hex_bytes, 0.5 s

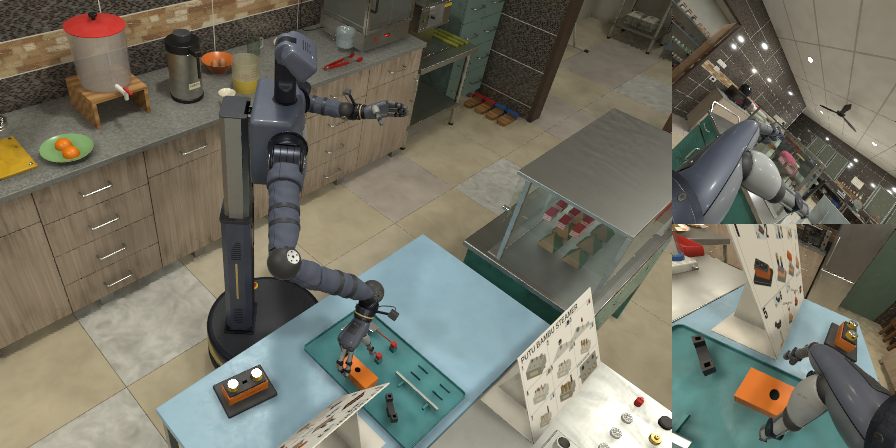R 198 1450 996, 21 95 -23, -73 0 -69, 96, tips 15 -11 123, 23 105 124, 7 104 126, -10 40 66, -21 39 59. L 327 1138 1929, 51 -8 -86, -80 33 -50, 96, tips 15 12 123, 21 -106 124, 4 -106 125, -13 -107 122, -28 -104 102. Base. Camera 2308, 6 67 74, 100 -9 0

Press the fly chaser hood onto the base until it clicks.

7DA80B89880080080037B7F78C08197F67468067FF756801800800800800800800800800800800800800000800800800800800800800800800800800800800800800800800800
